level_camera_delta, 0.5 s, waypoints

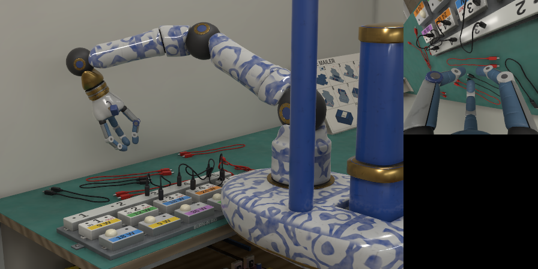R -209 438 1684, 44 89 10, -89 42 16, 24, tips 0 -20 147, 17 10 147, -17 10 147. Base. Camera 599, 0 24 97, 100 2 0

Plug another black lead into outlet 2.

R481536550512462499501t500500500i501500500m500500499 B500500500
